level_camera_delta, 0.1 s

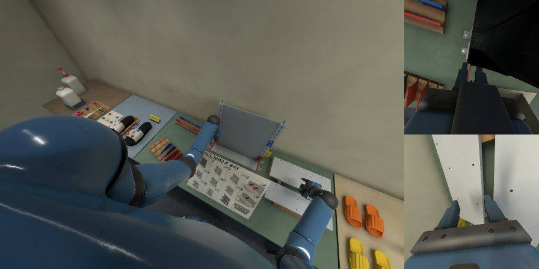R 594 812 257, 27 81 52, -34 59 -73, 58. L 82 780 572, 8 99 15, 88 0 -48, 20. Base. Camera 926, 0 79 62, 100 0 0

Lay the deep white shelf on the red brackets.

R510511493500505502500 L500500500
